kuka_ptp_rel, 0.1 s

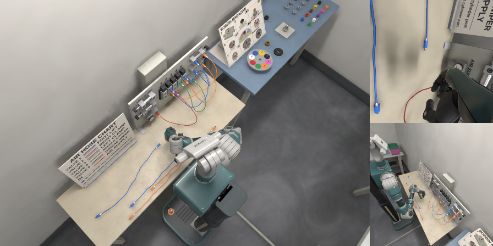R joints 5 35 -47 127 -14 -102 -3, 362 -193 109, 5 -79 -62, 81 39 -44, 9, tips 17 30 106, 18 64 108, 6 44 74, -10 40 66, -22 39 59. Torso joints 783. Base. Camera -30 269 1702, 23 -31 -92, -73 -68 4

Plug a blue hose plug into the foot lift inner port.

PTP_REL {A1 -4.51, A2 -0.14, A3 -0.41, A4 1.12, A5 -5.50, A6 0.69, A7 7.00}
GRIP(8.2)
